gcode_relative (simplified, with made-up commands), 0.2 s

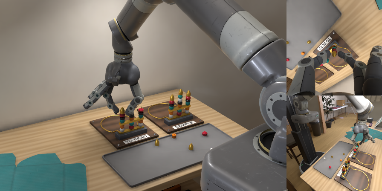R 722 -85 124, 0 0 -100, 83 56 0, 22, tips 0 -24 176, 30 118 163, 0 21 178, -30 125 157. Camera -307 724 782, 68 -60 -42, -65 -76 3

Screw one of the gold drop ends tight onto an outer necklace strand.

G91 G1 X0.0 Y0.0 Z0.0 A0.0 B0.0 C0.0 S12.7
M100 (thumb) 0.0 5.7 0.0
M100 (index) 0.0 1.4 -1.7
M100 (middle) 0.0 -4.6 0.0
